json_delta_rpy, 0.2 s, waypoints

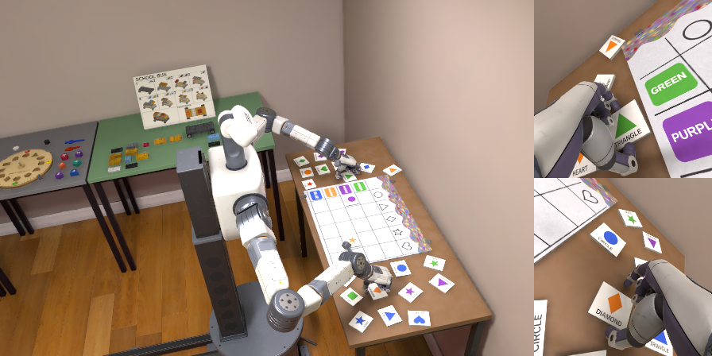R 464 -355 24, -1 0 -100, 100 8 -1, 46, tips 14 5 122, 15 89 123, 6 43 74, -10 40 66, -21 39 60. L 554 305 2, 0 0 -100, -99 -11 0, 35, tips 15 -12 111, 15 -81 112, 6 -43 72, -9 -41 64, -21 -39 58. Base. Camera 47 -1416 1474, 6 78 -63, 98 -16 -11

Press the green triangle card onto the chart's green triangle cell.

{"right": {"position": {"x": 0.8, "y": 0.3, "z": -0.2}, "rotation": {"roll": 0.0, "pitch": 0.1, "yaw": 0.0}, "thumb": {"thumb_x": 0.1, "thumb_y": -0.1, "thumb_z": 0.0}, "index": {"index_x": 0.1, "index_y": -0.1, "index_z": 0.0}, "middle": {"middle_x": 0.0, "middle_y": 0.0, "middle_z": -0.6}, "ring": {"ring_x": -0.3, "ring_y": 0.0, "ring_z": -0.6}, "little": {"little_x": 0.7, "little_y": 0.0, "little_z": -0.5}}, "left": {"position": {"x": 0.0, "y": 0.0, "z": -2.0}, "rotation": {"roll": 0.0, "pitch": 0.1, "yaw": 0.0}, "grip": 0.35, "thumb": {"thumb_x": 0.9, "thumb_y": -1.6, "thumb_z": 0.2}, "index": {"index_x": -0.4, "index_y": 1.0, "index_z": -0.5}, "middle": {"middle_x": 0.0, "middle_y": 0.0, "middle_z": -0.4}, "ring": {"ring_x": 0.0, "ring_y": 0.0, "ring_z": -1.2}, "little": {"little_x": 0.0, "little_y": -1.0, "little_z": -1.3}}, "base": {"forward": -0.2, "left": 0.0, "turn_left": 0.0}}
